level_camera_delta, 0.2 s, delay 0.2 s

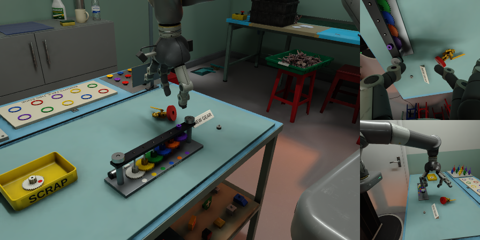R -7 344 772, 8 100 4, -50 0 87, 68, tips 0 -46 176, 30 125 157, 0 45 178, -30 125 157. Base. Camera 493, 1 49 87, 100 -3 0

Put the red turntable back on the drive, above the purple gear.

R478491557505559484504t500498500i500499500m500501500r500500500 B500500500
